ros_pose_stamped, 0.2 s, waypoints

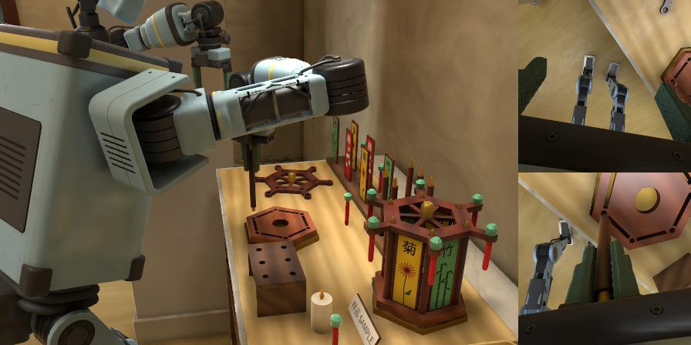R 386 -148 193, -1 -1 -100, 28 -96 1, 14. L 491 87 330, 0 0 -100, 0 -100 0, 110. Base. Camera -462 -937 683, 68 61 -40, 66 -75 -3
right_pose: {position: {x: 0.3861, y: -0.1483, z: 0.1930}, orientation: {x: 0.990, y: 0.140, z: -0.004, w: 0.003}}
right_gripper: {position: 0.0139}
left_pose: {position: {x: 0.4907, y: 0.0875, z: 0.3302}, orientation: {x: 1.000, y: 0.001, z: 0.001, w: 0.000}}
left_gripper: {position: 0.1100}
base: {forward: 0.0000, left: 0.0000, turn_left: 0.000}

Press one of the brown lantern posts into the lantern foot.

right_pose: {position: {x: 0.3863, y: -0.1486, z: 0.1842}, orientation: {x: 0.990, y: 0.141, z: -0.003, w: 0.002}}
right_gripper: {position: 0.0000}
left_pose: {position: {x: 0.4906, y: 0.0873, z: 0.3302}, orientation: {x: 1.000, y: 0.001, z: 0.001, w: 0.000}}
base: {forward: -0.0001, left: 0.0002, turn_left: 0.000}
